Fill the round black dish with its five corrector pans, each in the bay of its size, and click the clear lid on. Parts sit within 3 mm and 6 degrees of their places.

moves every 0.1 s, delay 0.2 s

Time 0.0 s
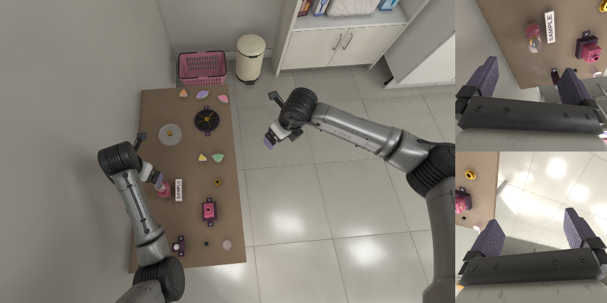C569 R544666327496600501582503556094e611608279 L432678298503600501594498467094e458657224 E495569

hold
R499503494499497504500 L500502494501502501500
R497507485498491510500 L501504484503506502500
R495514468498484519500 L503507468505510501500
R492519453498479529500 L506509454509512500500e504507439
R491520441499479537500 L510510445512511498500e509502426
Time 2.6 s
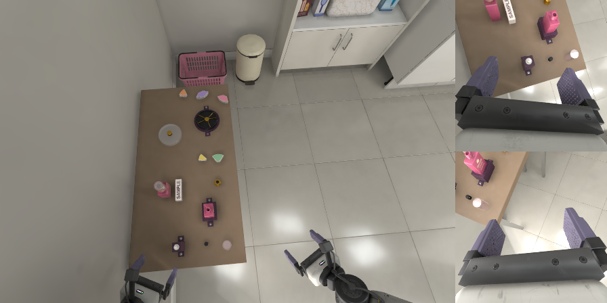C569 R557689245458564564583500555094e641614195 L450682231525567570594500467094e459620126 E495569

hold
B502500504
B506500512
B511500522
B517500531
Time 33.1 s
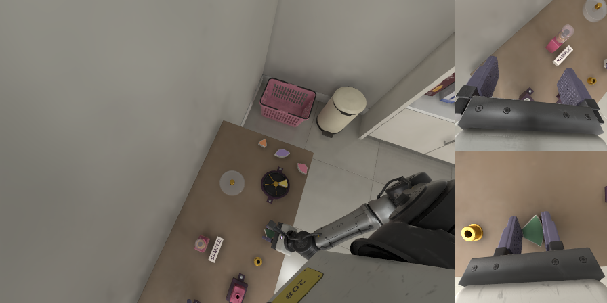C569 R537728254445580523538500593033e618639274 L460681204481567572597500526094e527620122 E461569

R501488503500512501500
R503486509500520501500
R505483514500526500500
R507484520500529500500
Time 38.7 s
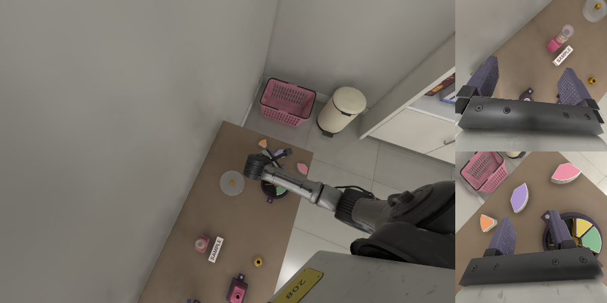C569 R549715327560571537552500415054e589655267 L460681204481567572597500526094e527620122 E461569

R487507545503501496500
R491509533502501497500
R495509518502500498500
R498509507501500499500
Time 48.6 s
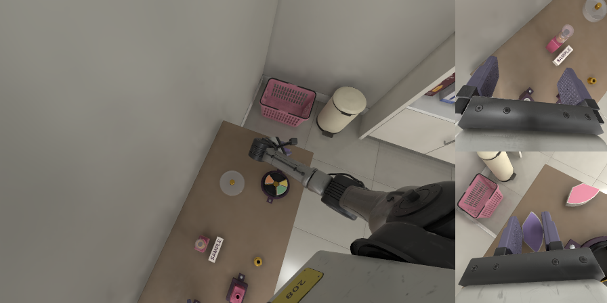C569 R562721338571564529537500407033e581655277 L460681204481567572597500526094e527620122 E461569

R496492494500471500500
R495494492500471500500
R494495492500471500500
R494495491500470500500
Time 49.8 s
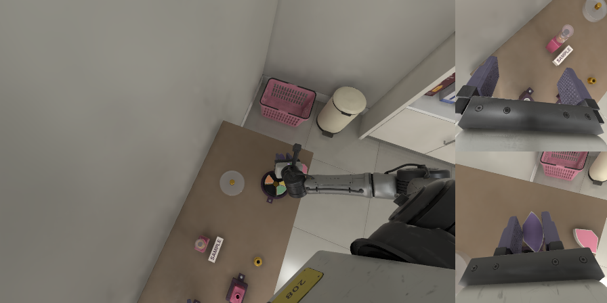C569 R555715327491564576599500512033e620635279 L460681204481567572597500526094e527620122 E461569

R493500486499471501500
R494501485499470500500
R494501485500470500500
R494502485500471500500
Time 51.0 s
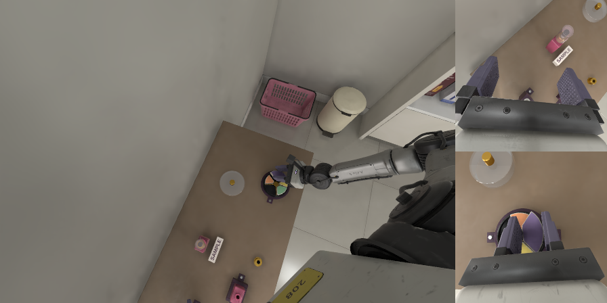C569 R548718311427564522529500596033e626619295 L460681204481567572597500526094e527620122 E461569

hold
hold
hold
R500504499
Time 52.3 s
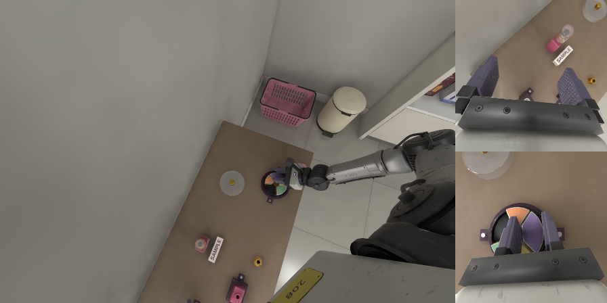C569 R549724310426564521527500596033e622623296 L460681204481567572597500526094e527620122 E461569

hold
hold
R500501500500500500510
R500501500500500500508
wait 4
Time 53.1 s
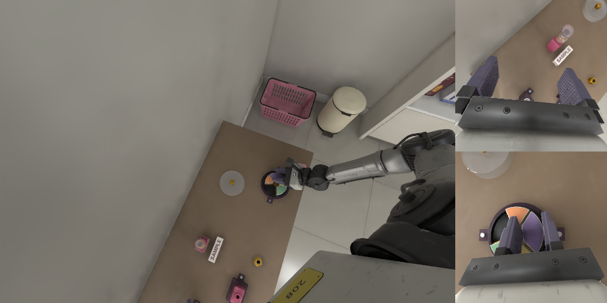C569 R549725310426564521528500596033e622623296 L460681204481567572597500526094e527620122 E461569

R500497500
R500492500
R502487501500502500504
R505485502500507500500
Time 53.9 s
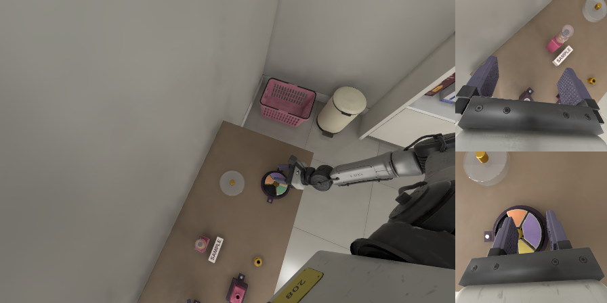C569 R550719311428564526534500594046e628620292 L460681204481567572597500526094e527620122 E461569

R540499518500525500500
R541504517500526499500
R535507513499523499500
R525509509500517500500
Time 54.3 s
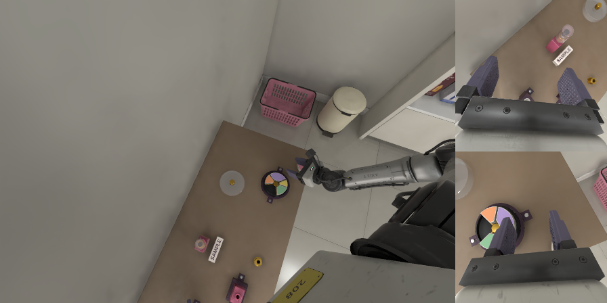C569 R567716319443565551567500574053e634615288 L460681204481567572597500526094e527620122 E461569

R514510506500510500500
R505510502
R500507501500501500500
hold
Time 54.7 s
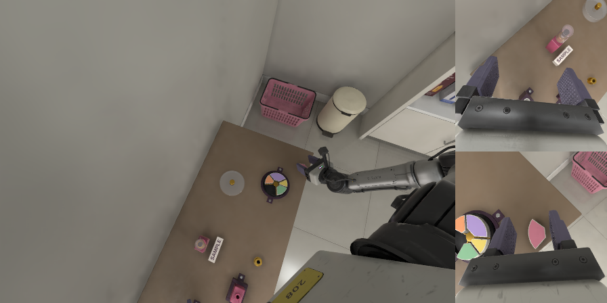C569 R579719323459566563584500555053e635617284 L460681204481567572597500526094e527620122 E461569

hold
hold
R501506500500500500497
R501512499
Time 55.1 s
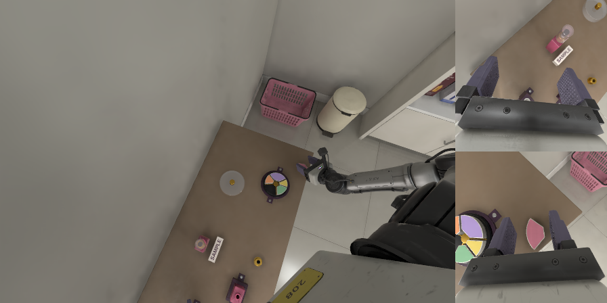C569 R579721323459566564584500554053e634618283 L460681204481567572597500526094e527620122 E461569

R500514499
R500512499
R501508500500500500496
R501505500500500500478
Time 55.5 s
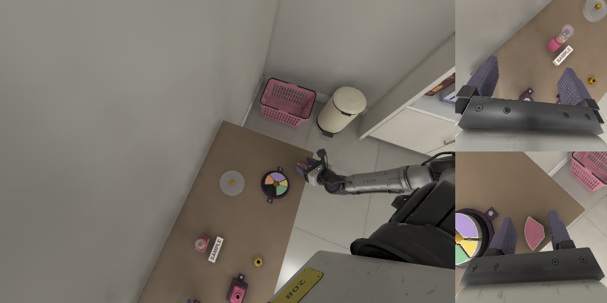C569 R579725323459565564584500554050e632621282 L460681204481567572597500526094e527620122 E461569

hold
hold
hold
hold
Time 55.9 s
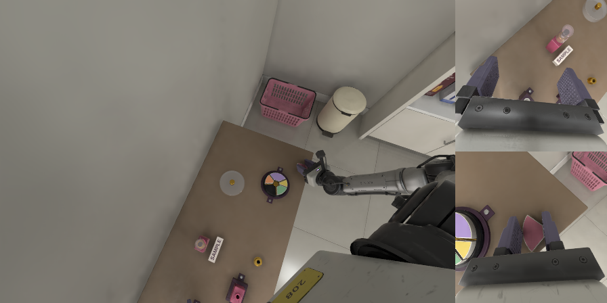C569 R579727323459565564584500554033e631623281 L460681204481567572597500526094e527620122 E461569

R500496500
R499491499
R496483497500498500500
R490477494500497500500
R476475486500495500500
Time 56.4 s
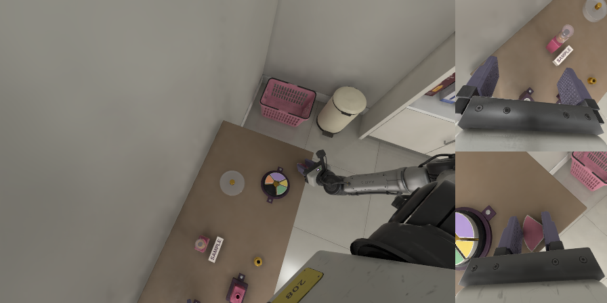C569 R579726323459565564584500554033e632622282 L460681204481567572597500526094e527620122 E461569

R461478477500494500500
R452485470500493500500
R451493468500493500500
R450500469500493500500
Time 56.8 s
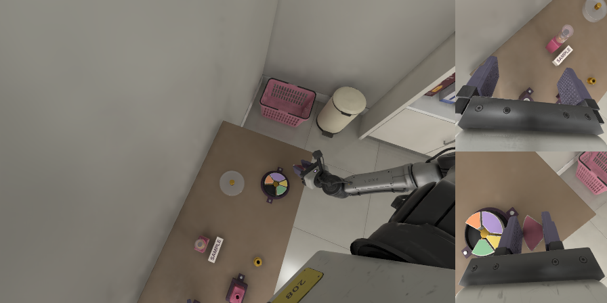C569 R570716317455566561581500559033e635617284 L460681204481567572597500526094e527620122 E461569

R452504470500493500500
R461508476500494501500
R474511483500495501500
R488511492
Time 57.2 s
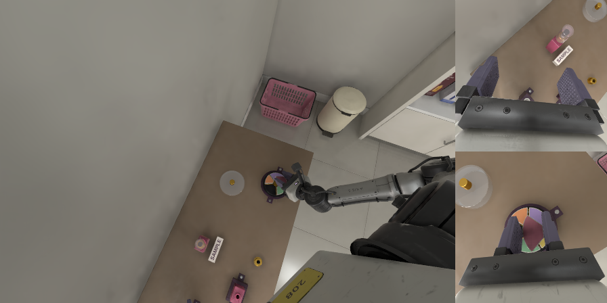C569 R549715304450566556574500567033e629626280 L460681204481567572597500526094e527620122 E461569

R496509498
hold
hold
R501500500
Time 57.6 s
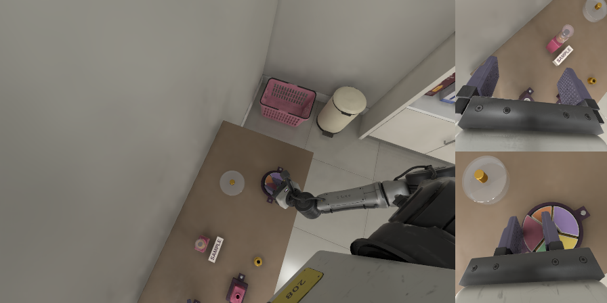C569 R542719300447565554571500570033e625632277 L460681204481567572597500526094e527620122 E461569

hold
R501501500
R501504500
R501507500
R501508500
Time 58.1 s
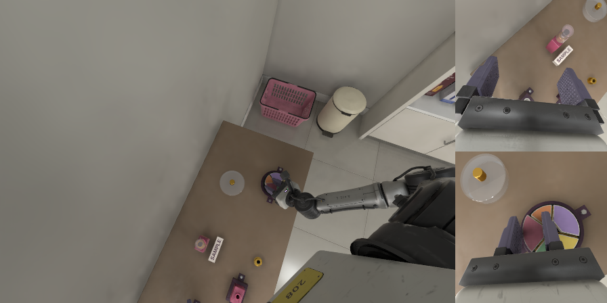C569 R542720299447565554571500570033e625632277 L460681204481567572597500526094e527620122 E461569

R501507500
R500505500
R500504500
R500504500
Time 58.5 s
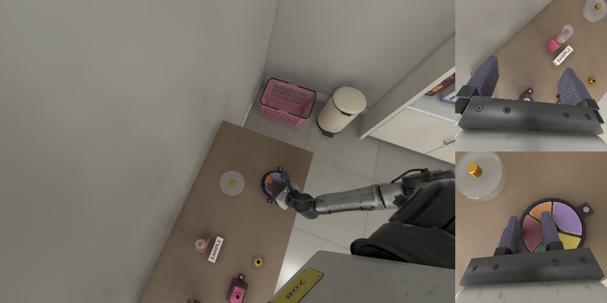C569 R542723299447565554571500570033e624634276 L460681204481567572597500526094e527620122 E461569

R500504500
hold
hold
R500501500500500500510
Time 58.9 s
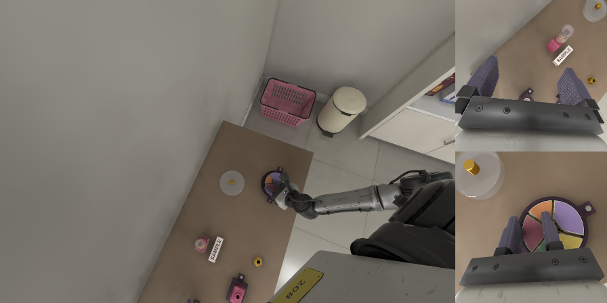C569 R542725299447565554571500570033e623635275 L460681204481567572597500526094e527620122 E461569

R500501500500500500508
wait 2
R500499500
R500495500
R499489500500500500503
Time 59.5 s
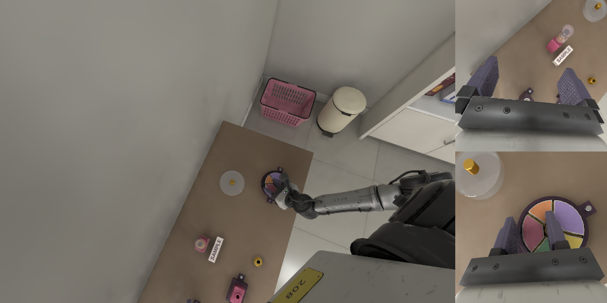C569 R542725299447565554571500570043e623635275 L460681204481567572597500526094e527620122 E461569

R496483501500502500500
R490480503500503499508
R473479505500506500500
R456480508501508500512
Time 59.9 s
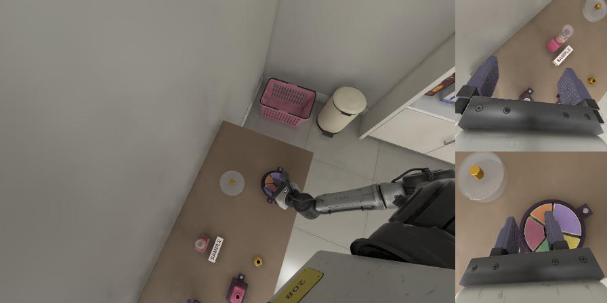C569 R542721300447565554572500570041e624633276 L460681204481567572597500526094e527620122 E461569

R446487508501509500500
R445494509500509500500
R445501509500509501500
R447505509500508500500
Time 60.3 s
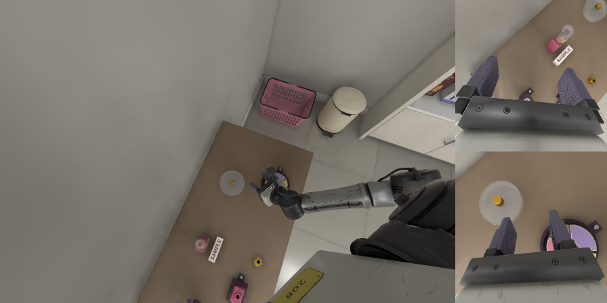C569 R526713302454565560579499562053e617639277 L460681204481567572597500526094e527620122 E461569

R458508507500506500500
R473510505500505500500
R489511502
R497509500
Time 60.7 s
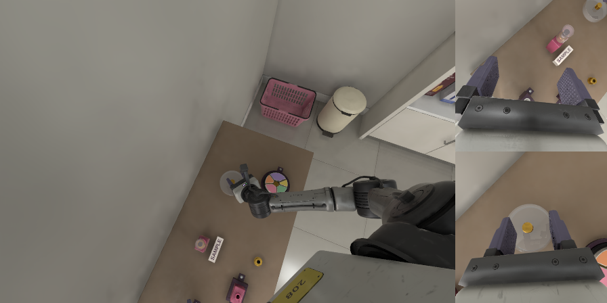C569 R504715306460565565585500552053e597651275 L460681204481567572597500526094e527620122 E461569

R501505500
hold
hold
R501506499500500500481
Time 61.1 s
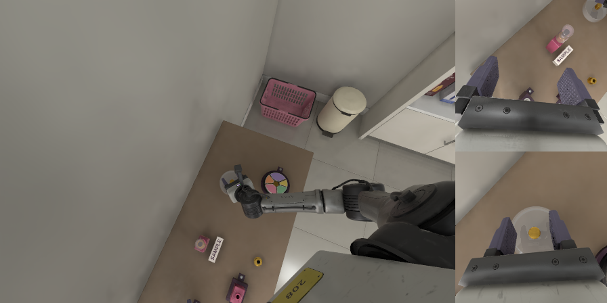C569 R502718306462565566586500550053e593653273 L460681204481567572597500526094e527620122 E461569

R501512499500500500479
R500514499
R499512500
R500509500500500500482
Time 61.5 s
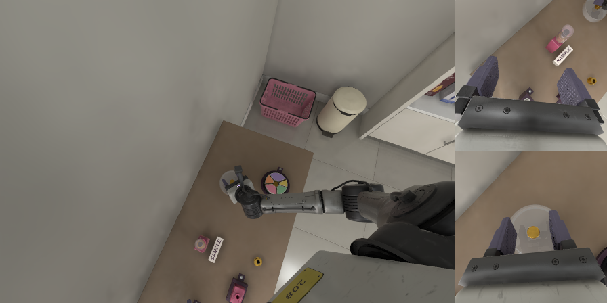C569 R502721306462565566586500550053e592653273 L460681204481567572597500526094e527620122 E461569

R501505500500500500477
hold
hold
hold
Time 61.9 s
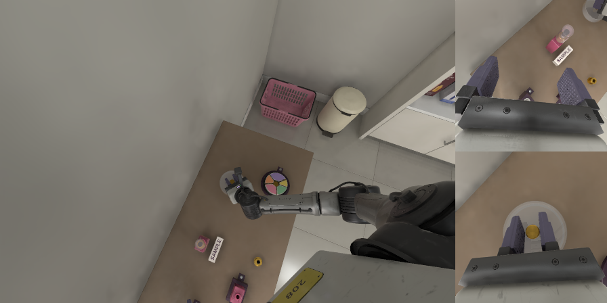C569 R502725306462565566586500550022e590654272 L460681204481567572597500526094e527620122 E461569

R500500500500500500494
R500496500
R500491500
R503485500
R509481500
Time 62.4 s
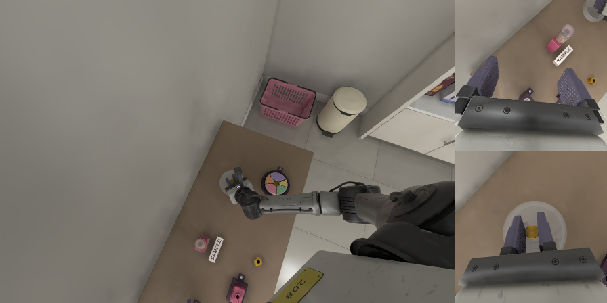C569 R502724306462565566586500550021e591654272 L460681204481567572597500526094e527620122 E461569

R523478500
R536478499
R546483499
R549490498
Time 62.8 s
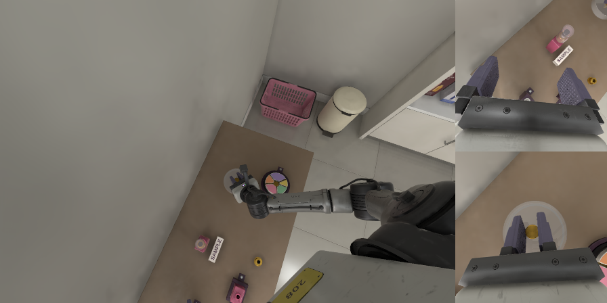C569 R508715306462565566586500550021e598651274 L460681204481567572597500526094e527620122 E461569

R550495499
R550499499
R550503499e531474504
R548506499
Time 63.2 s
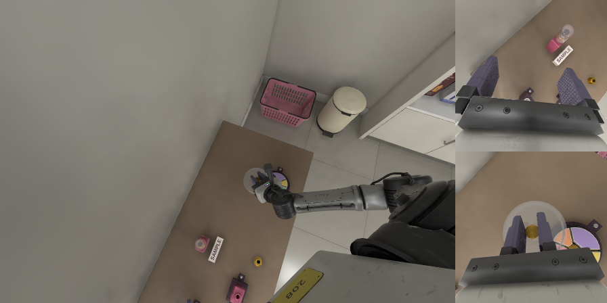C569 R529711305462565566586500550021e615641275 L460681204481567572597500526094e527620122 E461569

R537509499
R524510499
R511510499
R504508500
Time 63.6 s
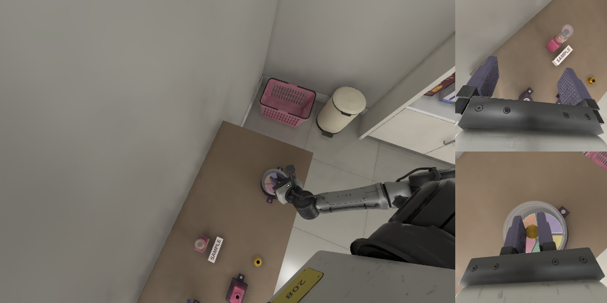C569 R547714305462565566586500550021e626631276 L460681204481567572597500526094e527620122 E461569

R500505500
hold
hold
hold
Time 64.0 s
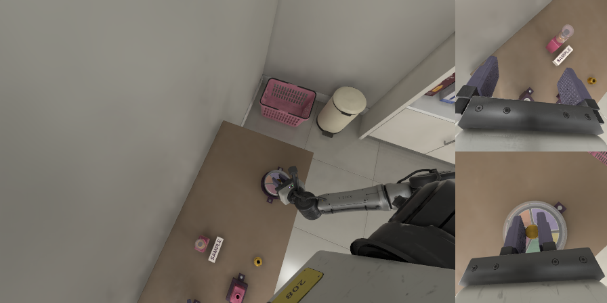C569 R548717305462565566586500550021e626631275 L460681204481567572597500526094e527620122 E461569

R499503500500500500490
R499506500
R500507500
R500506500
R500506500
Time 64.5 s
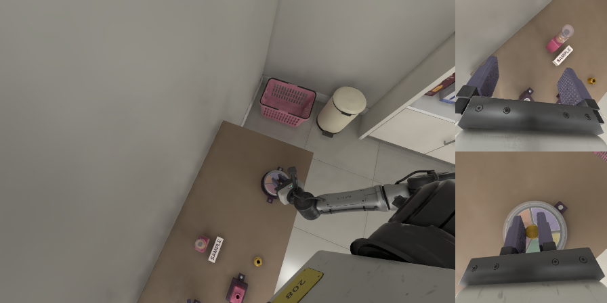C569 R548719305462565566586500550021e626632274 L460681204481567572597500526094e527620122 E461569

R500505500
R500505500
R501504500
R500504500
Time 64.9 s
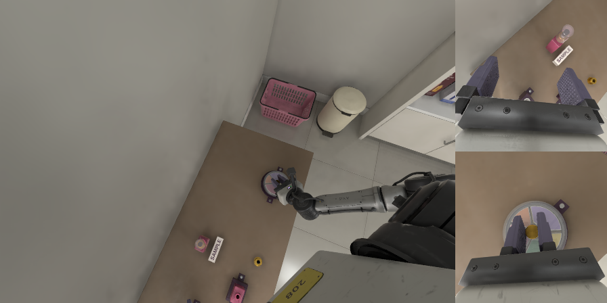C569 R548721305462565566586500550020e624634274 L460681204481567572597500526094e527620122 E461569

R500505499
R500506499
R500507499
R500508500
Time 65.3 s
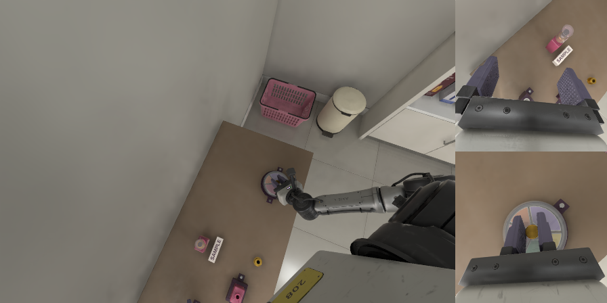C569 R548722305462564566586500550020e624634273 L460682204481567572597500526094e527620122 E461569

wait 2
R500505499
R500502499
R500500499
R500497499
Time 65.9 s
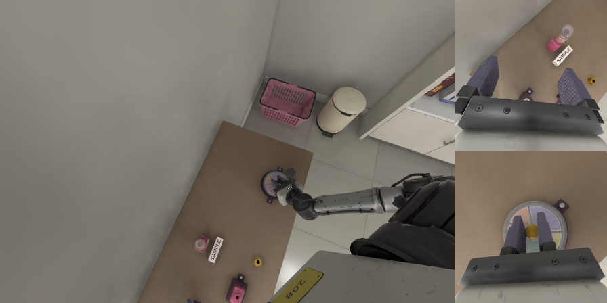C569 R548722305462564566586500550020e624635273 L460682204481567572597500526094e527620122 E461569

hold
hold
R500499500
hold
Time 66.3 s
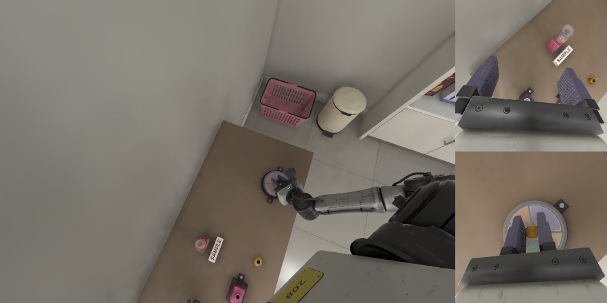C569 R548721305462565566586500550020e624634273 L460681204481567572597500526094e527620122 E461569

hold
R500501500
R500502500500500500515
R500502500
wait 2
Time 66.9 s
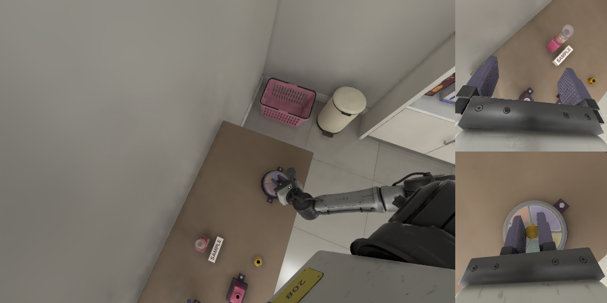C569 R548722305462565566586500550020e624634273 L460681204481567572597500526094e527620122 E461569

hold
hold
R500499500500500500514
R500493500
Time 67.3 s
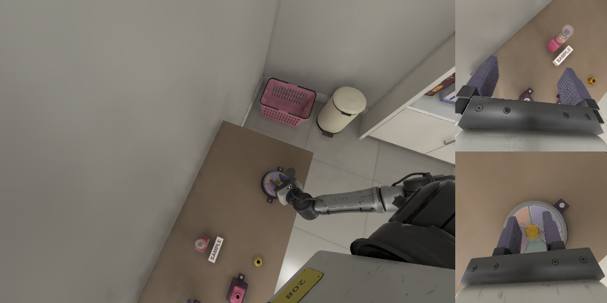C569 R548722305462565566586500550035e624634273 L460681204481567572597500526094e527620122 E461569

R501487499500500500526
R504481494
R507477488500500500530
R510469482
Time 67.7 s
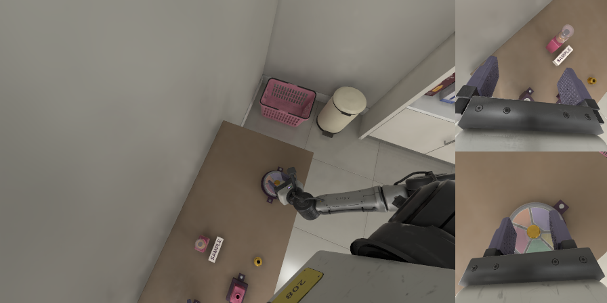C569 R548719305462565566586500550058e625633274 L460681204481567572597500526094e527620122 E461569

R513463478500500500518
R514462477
R513464479
R510471483
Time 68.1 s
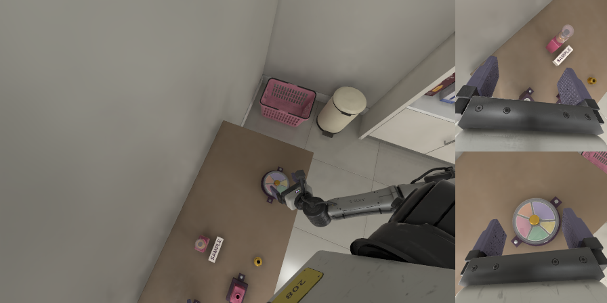C569 R552706298462565566586500550094e633625275 L460681204481567572597500526094e527620122 E461569

R507479488
R503490494
hold
R500500500
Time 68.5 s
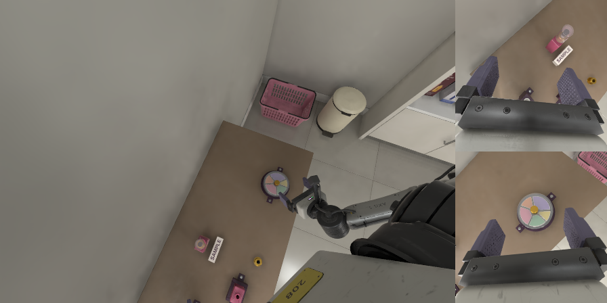C569 R557694290462565566586500550094e639616275 L460681204481567572597500526094e527620122 E461569

hold
hold
hold
hold
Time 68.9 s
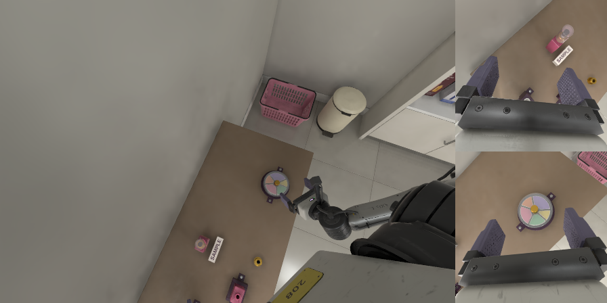C569 R557693290462565566586500550094e639615276 L460681204481567572597500526094e527620122 E461569

hold
hold
hold
hold
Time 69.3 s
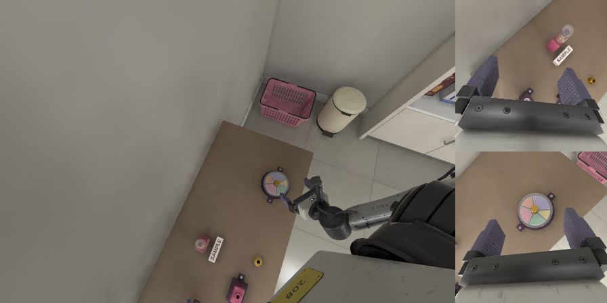C569 R557693290462565566586500550094e639615276 L460681204481567572597500526094e527620122 E461569

done
